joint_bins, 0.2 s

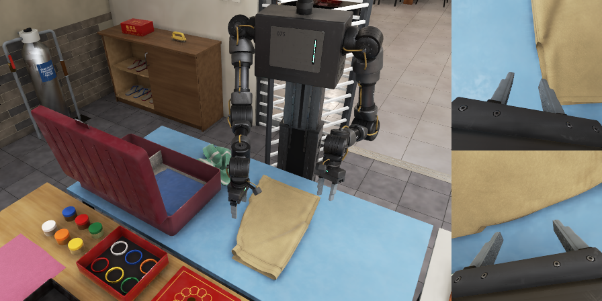R joints 28 -11 -21 59 3 -89 -72, 554 -62 60, 0 -1 -100, 100 2 0, 92. L joints -7 10 -16 119 18 -92 -26, 407 246 120, 31 2 -95, -43 -89 -16, 46. Torso joints 935. Base. Camera 1520 380 1104, -72 -37 -58, -44 90 -3

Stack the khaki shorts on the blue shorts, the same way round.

124 129 126 134 124 125 135 208 134 121 132 120 123 126 111 110 128 128 128 128
